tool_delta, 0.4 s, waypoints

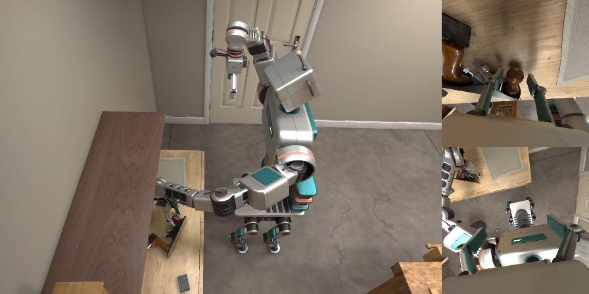R 95 823 1033, 0 100 0, -3 0 100, 144. L -155 1435 718, 23 97 -9, 34 0 94, 63. Camera 1474, 5 76 65, 100 -6 0

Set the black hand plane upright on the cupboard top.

R499500500 L499498510500501500489
